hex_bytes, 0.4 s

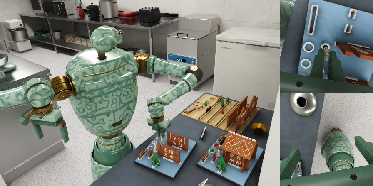R -394 548 724, 0 100 0, -96 0 29, 110. L 46 783 985, 10 98 15, 83 0 -56, 11. Base. Camera 871, -4 47 88, 100 9 0

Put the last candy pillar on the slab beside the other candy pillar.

8008008008008008000007FC7FD82E81B7F8805ED4800800800
